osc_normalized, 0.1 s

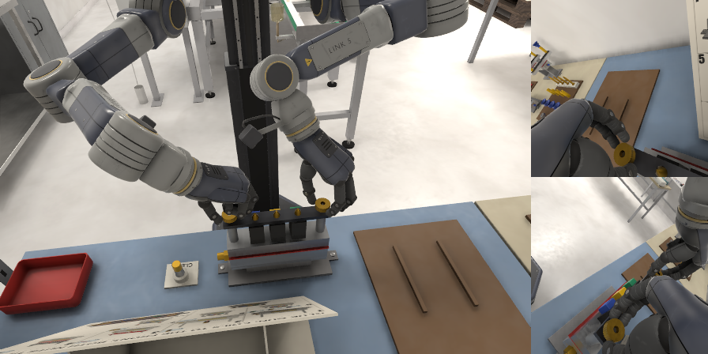R 532 -87 1034, 0 0 -100, -33 95 0, 25, tips 16 26 125, 24 66 126, 6 65 125, -10 42 56, -22 42 51. L 533 85 1034, 1 0 -100, -67 -74 0, 26, tips 16 -26 125, 24 -66 125, 6 -67 125, -10 -43 55, -22 -42 51. Base. Camera 920 -44 1483, -72 5 -69, 11 99 -4

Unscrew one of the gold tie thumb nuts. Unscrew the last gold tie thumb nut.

[-0.004, 0.003, 0.000, -0.003, -0.001, -0.316, 0.35, 0.000, 0.000, 0.000, 0.000, 0.000, 0.000, 0.000, 0.000, 0.000, 0.000, -0.013, 0.013, -0.003, 0.003, 0.015, -0.001, -0.005, 0.002, -0.001, 0.005, -0.319, 0.39, 0.002, 0.005, -0.006, 0.000, 0.000, 0.000, 0.000, 0.000, 0.000, 0.000, 0.000, 0.000, 0.000, 0.000, 0.000, 0.000, 0.000, 0.000]
